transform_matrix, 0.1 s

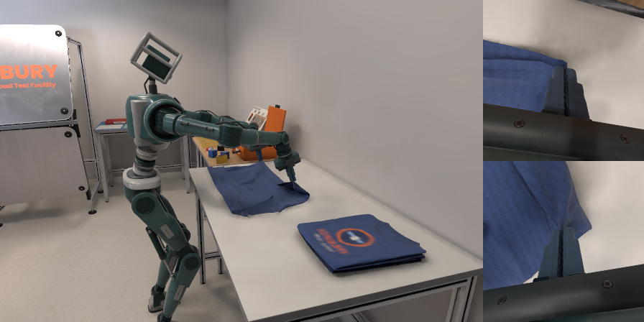R 586 -362 94, 33 -2 -94, 94 -9 34, 3. L 664 154 43, 24 -1 -97, 97 -11 24, 2. Base. Camera -135 -1533 581, 35 89 -28, 93 -37 -1
right matrix: 0.092 0.938 0.334 0.586 0.996 -0.089 -0.024 -0.362 0.007 0.335 -0.942 0.094; gripper: 0.003
left matrix: 0.106 0.966 0.237 0.664 0.994 -0.107 -0.008 0.154 0.018 0.237 -0.971 0.043; gripper: 0.002
base: 0.000 0.000 0.000

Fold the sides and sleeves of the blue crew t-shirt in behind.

right matrix: 0.092 0.938 0.335 0.586 0.996 -0.089 -0.024 -0.362 0.007 0.335 -0.942 0.095; gripper: 0.005
left matrix: 0.098 0.964 0.246 0.670 0.995 -0.097 -0.013 0.159 0.012 0.246 -0.969 0.038; gripper: 0.003
